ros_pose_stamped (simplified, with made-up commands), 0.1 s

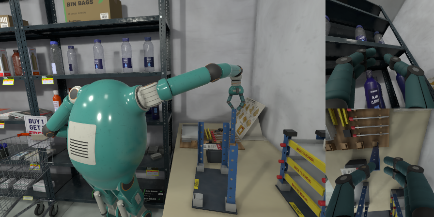R 518 -567 280, 1 -4 -100, 34 -94 4, 15, tips 0 -17 145, 12 16 146, -12 15 146. L 287 250 321, 50 -26 83, -5 -96 -27, 15, tips 0 17 145, 12 -15 146, -12 -15 146. Base. Camera -711 -687 539, 86 46 -21, 46 -89 -3
right_pose: {position: {x: 0.5185, y: -0.5674, z: 0.2799}, orientation: {x: 0.985, y: 0.171, z: 0.004, w: 0.020}}
right_gripper: {position: 0.0154}
right_thumb: {thumb_x: 0.0000, thumb_y: -0.0169, thumb_z: 0.1453}
right_index: {index_x: 0.0115, index_y: 0.0158, index_z: 0.1463}
right_middle: {middle_x: -0.0115, middle_y: 0.0154, middle_z: 0.1462}
left_pose: {position: {x: 0.2869, y: 0.2497, z: 0.3214}, orientation: {x: -0.259, y: 0.139, z: -0.956, w: 0.012}}
left_gripper: {position: 0.0152}
left_thumb: {thumb_x: 0.0000, thumb_y: 0.0168, thumb_z: 0.1452}
left_index: {index_x: 0.0115, index_y: -0.0155, index_z: 0.1463}
left_middle: {middle_x: -0.0115, middle_y: -0.0155, middle_z: 0.1463}
base: {forward: 0.0000, left: 0.0000, turn_left: 0.000}

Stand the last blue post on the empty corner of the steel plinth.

right_pose: {position: {x: 0.5176, y: -0.5678, z: 0.2549}, orientation: {x: 0.985, y: 0.172, z: 0.004, w: 0.020}}
right_gripper: {position: 0.0158}
right_thumb: {thumb_x: 0.0000, thumb_y: -0.0176, thumb_z: 0.1452}
right_index: {index_x: 0.0115, index_y: 0.0159, index_z: 0.1462}
right_middle: {middle_x: -0.0115, middle_y: 0.0155, middle_z: 0.1462}
left_pose: {position: {x: 0.2870, y: 0.2497, z: 0.3215}, orientation: {x: -0.259, y: 0.139, z: -0.956, w: 0.012}}
left_gripper: {position: 0.0154}
left_thumb: {thumb_x: 0.0000, thumb_y: 0.0167, thumb_z: 0.1452}
left_index: {index_x: 0.0115, index_y: -0.0158, index_z: 0.1464}
left_middle: {middle_x: -0.0115, middle_y: -0.0158, middle_z: 0.1464}
base: {forward: -0.0002, left: 0.0000, turn_left: 0.000}
